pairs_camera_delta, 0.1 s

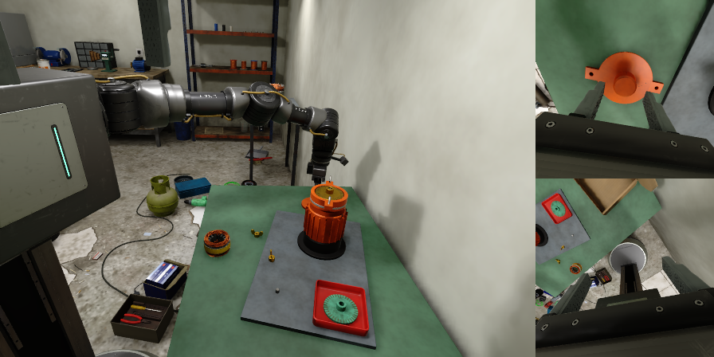R -120 -86 199, -4 89 45, -39 40 -83, 110. L 185 51 1090, -4 89 46, -21 44 -87, 60. Base. Camera 1372, 4 -89 -45

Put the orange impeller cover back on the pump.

R: position x=+0 y=+0 z=+0 | L: position x=+0 y=+2 z=+1 | base forward=+0 left=+0 turn_left=+0.0
